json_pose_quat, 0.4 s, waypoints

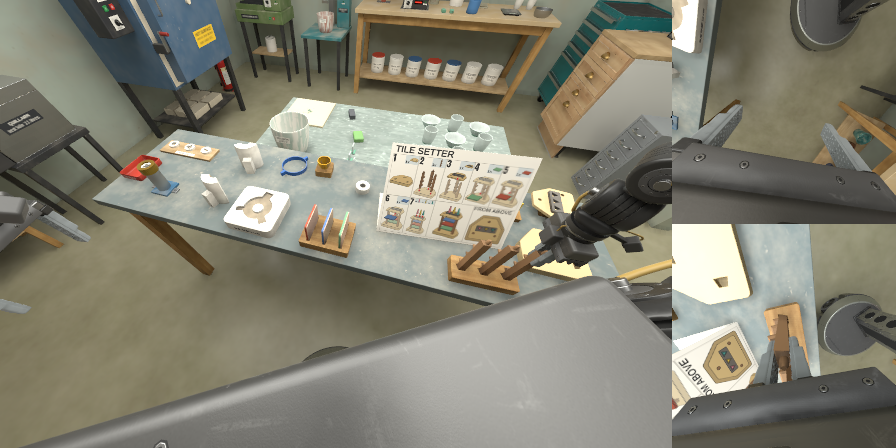R 244 -583 154, 0 0 -100, -88 48 0, 16. L 380 380 345, 0 0 -100, -94 35 0, 110. Base. Camera 121 -19 672, 56 -15 -81, -25 -97 0
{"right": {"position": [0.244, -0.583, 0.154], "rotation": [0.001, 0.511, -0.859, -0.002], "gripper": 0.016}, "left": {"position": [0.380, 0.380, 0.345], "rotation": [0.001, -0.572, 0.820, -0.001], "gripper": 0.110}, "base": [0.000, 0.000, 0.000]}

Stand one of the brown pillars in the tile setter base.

{"right": {"position": [0.247, -0.591, 0.208], "rotation": [0.001, 0.471, -0.882, -0.001], "gripper": 0.009}}
